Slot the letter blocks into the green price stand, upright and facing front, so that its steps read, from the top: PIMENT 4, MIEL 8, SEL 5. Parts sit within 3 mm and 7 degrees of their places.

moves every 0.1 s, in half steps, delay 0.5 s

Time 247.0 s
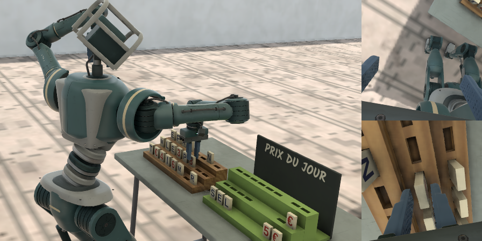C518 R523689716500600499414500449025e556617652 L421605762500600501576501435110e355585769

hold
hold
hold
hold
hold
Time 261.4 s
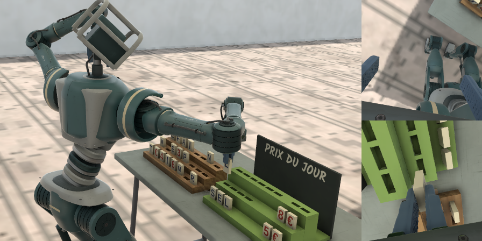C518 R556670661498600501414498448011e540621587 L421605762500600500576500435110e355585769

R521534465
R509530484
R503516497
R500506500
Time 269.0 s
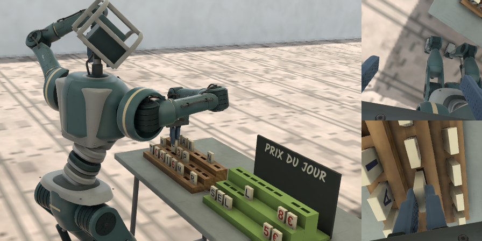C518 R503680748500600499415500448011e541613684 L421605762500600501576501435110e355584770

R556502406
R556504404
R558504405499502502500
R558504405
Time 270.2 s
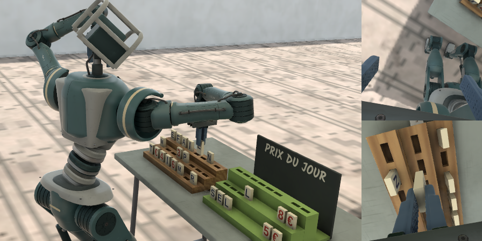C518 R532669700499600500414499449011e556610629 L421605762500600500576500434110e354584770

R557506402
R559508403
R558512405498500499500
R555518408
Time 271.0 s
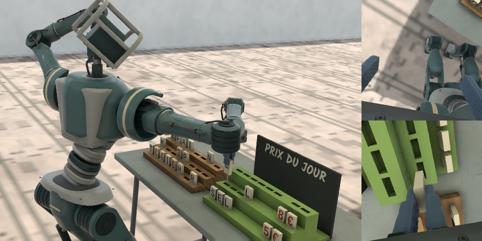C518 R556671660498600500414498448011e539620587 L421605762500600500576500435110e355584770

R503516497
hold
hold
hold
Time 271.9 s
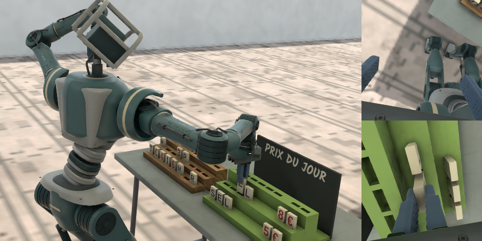C518 R564680647498600500414498448011e532623579 L421605762500600501576501435110e355584770

R500510500
R498510499
R498510499
R500512500
R500512500
R500510500
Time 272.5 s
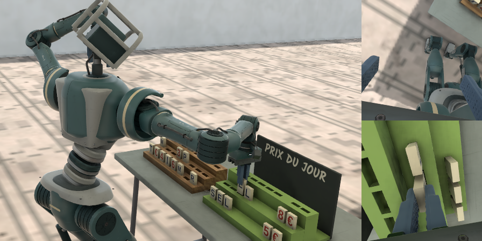C518 R565681647498600500414498449011e532623579 L421605762500600501576501435110e355584770

R500508500
R500506500
hold
hold
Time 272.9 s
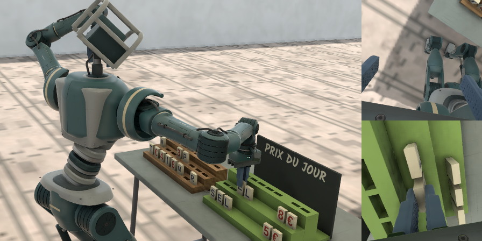C518 R564684647498600500414498449011e532623579 L421605762500600501576501435110e355584770

R500502500500500500514
R500500500
hold
hold
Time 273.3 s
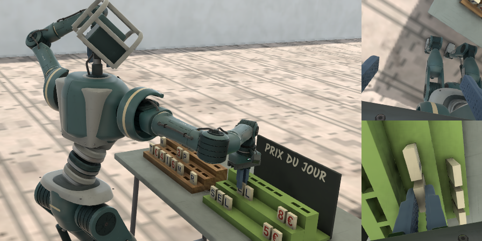C518 R564685647498600500414498449011e532623580 L420605762500600501576501435110e355584770

R500498500
R500494500
R500480500
R499462502
R494444513
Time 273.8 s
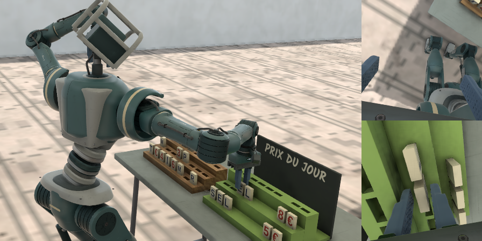C518 R564685647498600500414498449025e532623580 L421605762500600501576501435110e355584770

R486430533
R476432558
R467446580500500500500
R461464595
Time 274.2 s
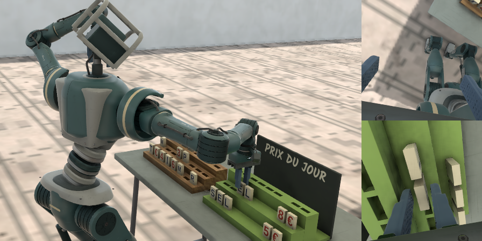C518 R564682647498600500414498449025e532623579 L421605762500600501576501435110e355584770

R455478599
R454488603
R454494603e548466590
R456496604
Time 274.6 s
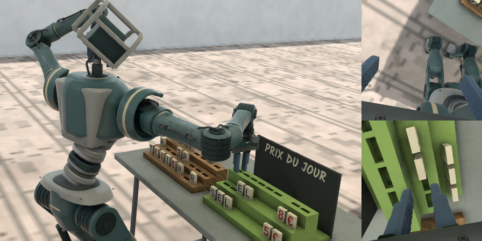C518 R561669655498600500414498448025e538620586 L421605762500600501576501435110e355584770

R457496602
R454498603
R454496603
R454496603502500499500e511478610
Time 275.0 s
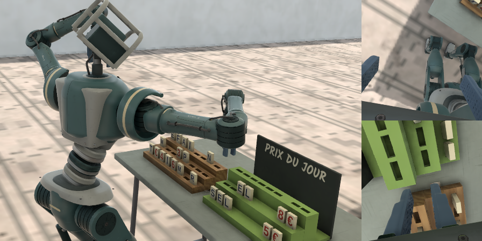C518 R551664676499600499414498449025e550614604 L421605762500600501576501435110e355584770

R454496603e501478613
R456496604e494482611
R457498602e486488609
R455506599
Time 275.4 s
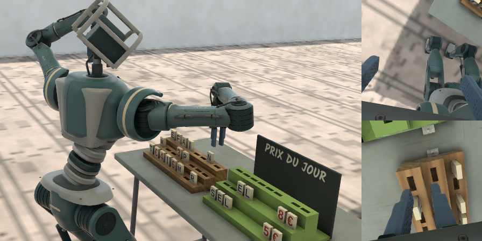C518 R542663697499600499414499449025e556609627 L421605762500600501576501435110e355584770

R455516599
R460532590501500498500
R469552576
R478566552
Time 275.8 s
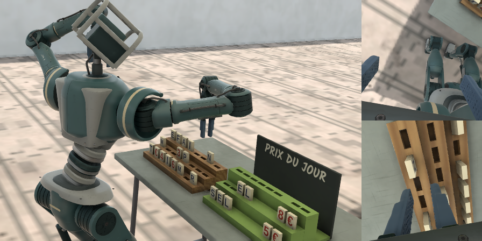C518 R533662719500600499414500449025e555605650 L421605762500600501576501435110e355584770

R487574529
R497564511
R501548502
R500528500
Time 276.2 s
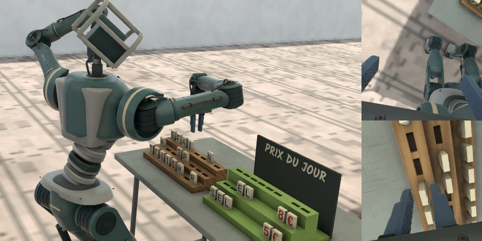C518 R524667739501600499414500449025e549608671 L420605762500600501576501435110e354584770

R500512500
hold
hold
hold
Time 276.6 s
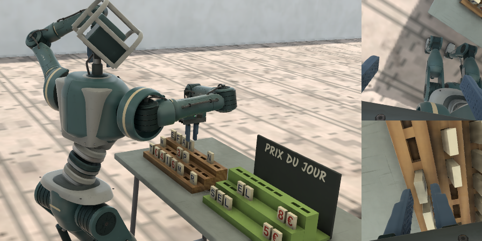C518 R521681744501600499414500449025e547615675 L421605762500600501576501435110e354584770

R500500500500500500475
hold
hold
hold
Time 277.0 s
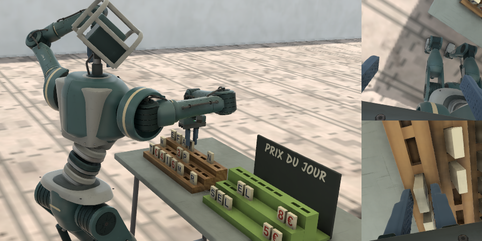C518 R521683745501600499414500449025e547616675 L421605762500600501576501435110e354584770

hold
hold
hold
hold
R500498500
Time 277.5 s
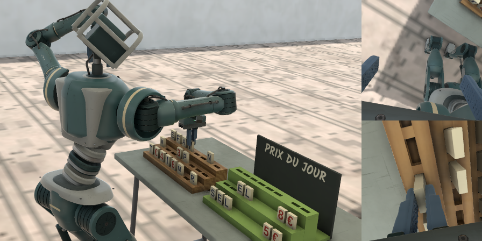C518 R521683745501600499414500449011e547616675 L421605762500600501576501435110e354584770

R500494500
R500478500
R501458498
R506442487
R515434465e513458464
R527440439e523462438
R536456415
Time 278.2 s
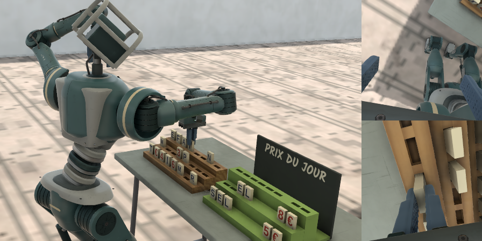C518 R521682744501600499414500449011e547615675 L421605762500600501576501435110e354584770

R543476400
R545488394
R545496392498500501500
R545500392
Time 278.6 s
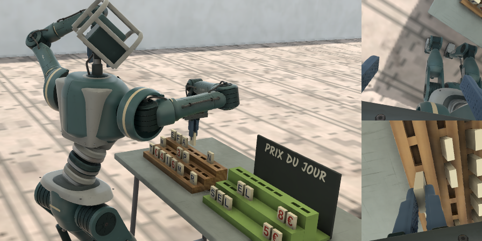C518 R524669737501600500414501449011e550607667 L420605762500600500576501435110e355585769

R545502392
R545502392e493510379
R545500392499500502500
R545500392
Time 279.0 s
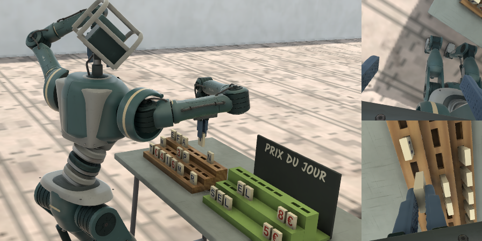C518 R533666716501600500414500449011e556607644 L421605762500600500576500435110e355585769

R545504392
R547504393
R547510393
R545522394
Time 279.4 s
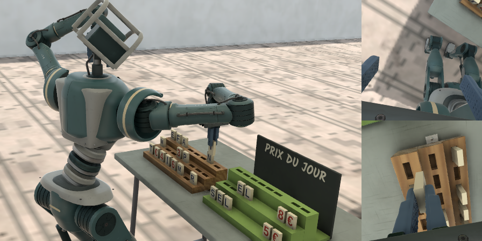C518 R543666693500600500414500449011e555610619 L421604762500600500576500434110e355584770

R536538409498500499500
R527552431
R519552458
R510542480498498499500
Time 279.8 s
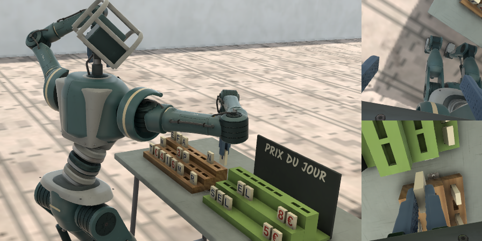C518 R552667671499600500414499449011e546617596 L421605762500600500576500435110e355584770

R504528493
hold
hold
R499500502
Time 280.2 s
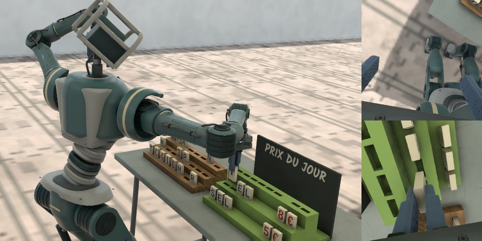C518 R558676656498600500414498449011e537621584 L421605762500600500576501435110e355584770

hold
hold
R500504500
R500508500
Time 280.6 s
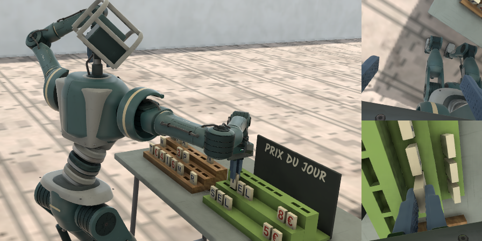C518 R559680655498600499415498448011e537621584 L421605762500600501576501435110e355584770

R500510500
R500510500
R500510500
R500510500
R500510500
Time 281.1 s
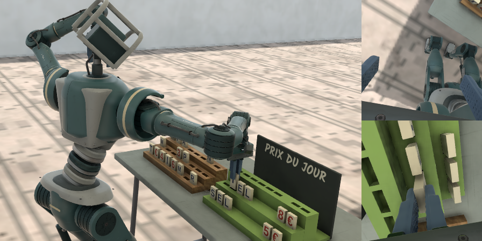C518 R559681656498600499415498448011e537621584 L421605762500600501576501435110e355584770

R500510500
R500510500
hold
R498504499
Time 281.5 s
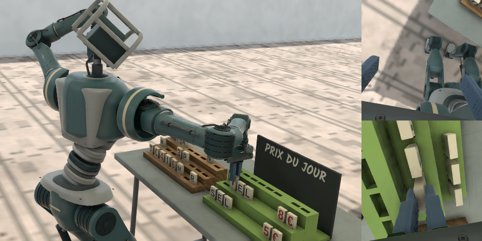C518 R559683656498600499415498448011e537621584 L421605762500600501576501435110e355584770

hold
hold
R500500500500500500514
hold
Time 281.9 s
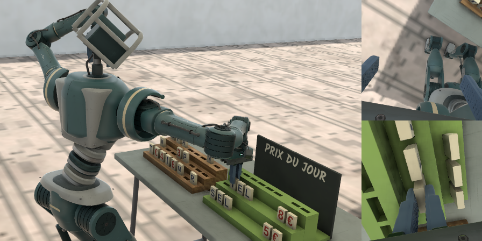C518 R559685656498600499415498448011e537621585 L421605762500600501576501435110e355584770

hold
hold
R500498500
R500494500
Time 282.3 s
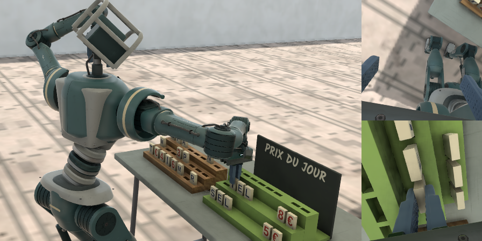C518 R559685656499600499415499448012e537621584 L421605762500600501576501435110e355584770

R500480500
R499462502
R490444512
R477436527
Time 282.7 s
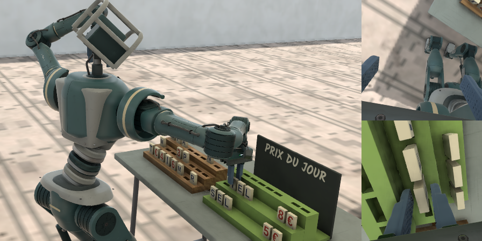C518 R559685656499600499415498448025e537621584 L421605762500600501576501435110e355584770

R459442546499500502500
R442458566
R430478579
R426496584e548472577
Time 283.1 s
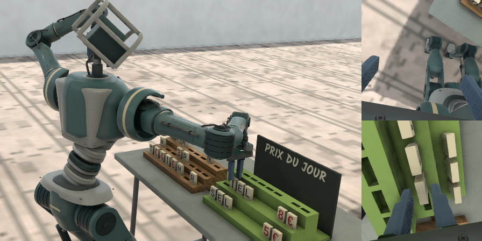C518 R558678656499600499415499448025e537621584 L421605762500600501576501435110e355584770

R424508586502502501500e546466589
R424510586e543472599
R424514584e538480610
R424516586e531480618
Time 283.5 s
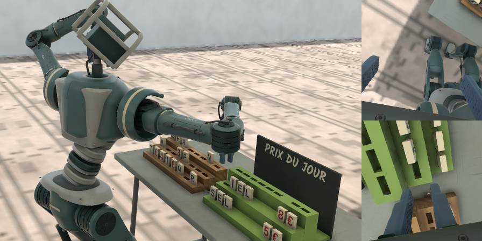C518 R547668669499600499415498448025e544618594 L421605762500600501576501435110e355584769

R426524584e522484622
R428532580
R434546572
R444564562
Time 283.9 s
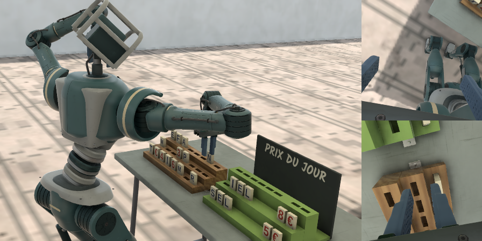C518 R531670686500600499414499449025e554612615 L421604762500600501576501435110e355584770

R461576545
R478578525
R491568510
R498550501501500498500
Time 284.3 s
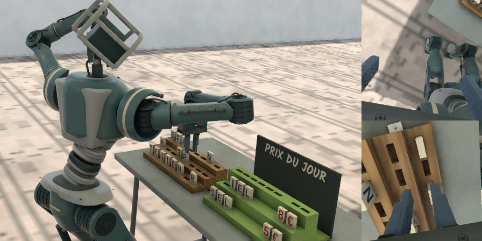C518 R517677703500600499414499449025e557611641 L420605762500600501576501435110e355584769

R502528501
hold
R500502500
hold
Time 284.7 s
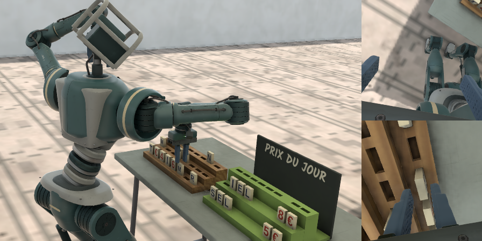C518 R511692709500600499414499449025e556619652 L421605762500600501576501435110e355584769

hold
R500500500500500500475
hold
hold
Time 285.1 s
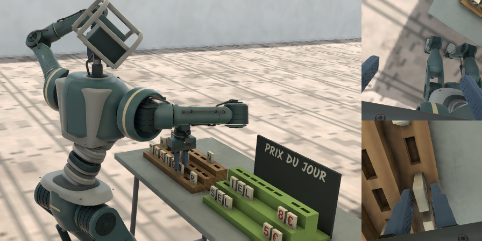C518 R511696709501600499414500449025e556621653 L421605762500600501576501435110e355584769

hold
hold
hold
hold
hold
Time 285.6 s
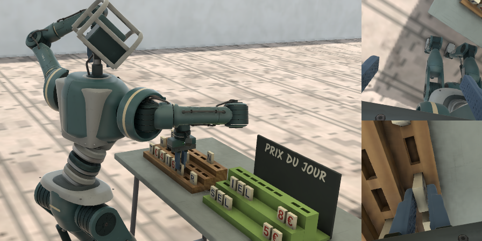C518 R511696709501600499414500449012e556621653 L421605762500600501576501435110e355584769

R500498500
R500494500
R501480498e502480494
R502460499
R511442491
R527430475
R545432455
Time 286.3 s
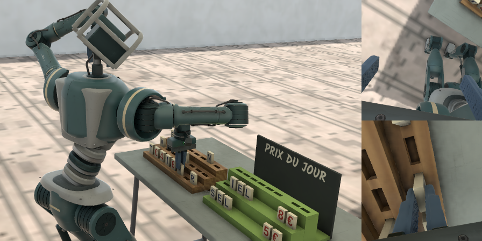C518 R511696709501600499414500449011e556621653 L421605762500600501576501435110e355584769

R561446437
R571462425499500502500
R577474419
R579482417
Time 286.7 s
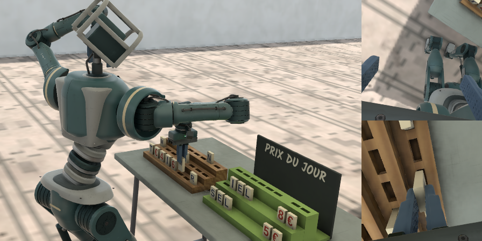C518 R513685707501600499414500449011e557614647 L421605762500600500576501435110e354584770

R579488417
R579492417
R579496417
R571506423
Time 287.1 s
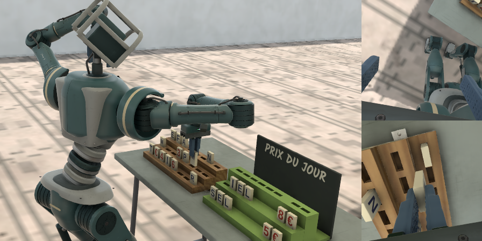C518 R527675692499600500414499449011e556613623 L421605762500600500576500435110e354584770

R561520435
R543528455
R522530475498498499500
R509524492
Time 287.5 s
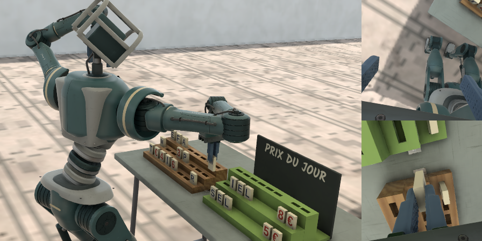C518 R544673675499600500414499449011e548617600 L421605762500600500576500435110e354584770

hold
hold
hold
hold
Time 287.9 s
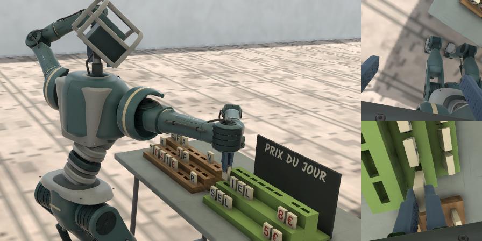C518 R553678665498600499414498448011e542619591 L421605762500600501576501435110e354584770

R500500500
R500502500
R502506499
R502510499
R500510500
R498510499
R498510499
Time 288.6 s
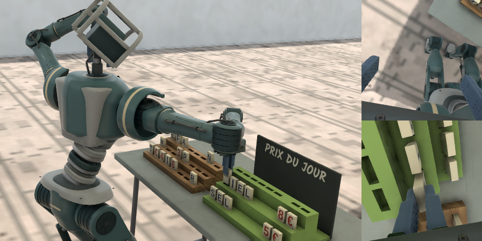C518 R553680665498600499415498448011e542619591 L421605762500600501576501435110e354584770

R501512498
R501512498
R501512498
R501510498
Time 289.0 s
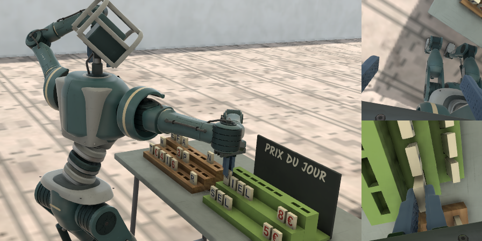C518 R553682665498600499414498448011e542619591 L421605762500600501576501435110e354584770

R501508498
hold
hold
R500500500500500500500
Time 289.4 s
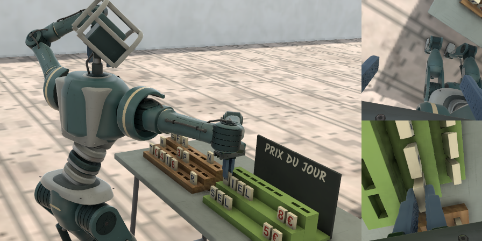C518 R553684665498600500414498448011e542620591 L421605762500600501576501435110e354584770

hold
hold
hold
R500500500500500500514
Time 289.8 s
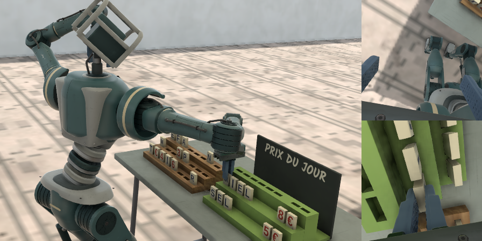C518 R553685665498600500414499448011e542620591 L421605762500600501576501435110e354584770

hold
R501500498
R501500498498500499500
hold
R499496502
R499484502
R499464502
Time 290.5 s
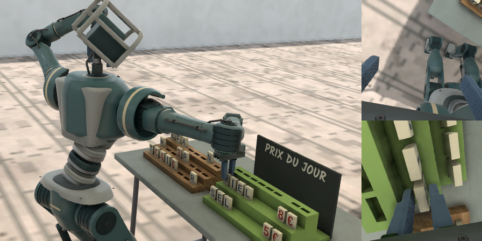C518 R553685665498600500414498448025e542620591 L421605762500600501576501435110e354584770

R493446508
R480434525
R465436548
R448452568501500502500
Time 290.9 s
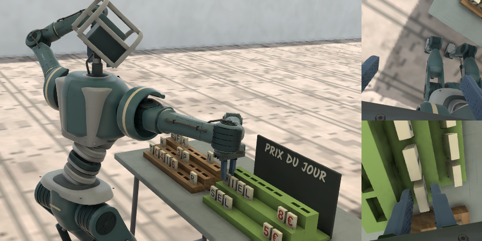C518 R553684665499600499414498448025e543620591 L421605762500600501576501435110e354584770

R435472583
R429490589e544478597
R428500593e539474612
R428506593
